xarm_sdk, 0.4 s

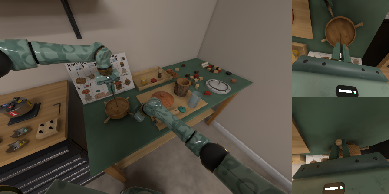R 495 160 31, 19 61 -77, -96 29 0, 12. L 533 285 188, 0 0 -100, -60 80 0, 8. Base. Camera 148 15 554, 71 13 -70, 18 -98 0
right.set_servo_cartesian([495.4, 159.9, 31.1, -179.8, 39.8, -106.4])
right.set_gripper_position(90)
left.set_servo_cartesian([532.9, 284.7, 187.9, -179.8, 0.0, -143.3])
left.set_gripper_position(58)
base.move(0.0, 0.0, 0.0)

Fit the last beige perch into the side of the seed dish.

right.set_servo_cartesian([498.1, 168.9, 31.7, -179.6, 39.9, -106.4])
right.set_gripper_position(0)
left.set_servo_cartesian([532.3, 285.3, 186.4, -179.7, 0.1, -143.4])
left.set_gripper_position(0)
base.move(0.0, 0.1, 0.0)
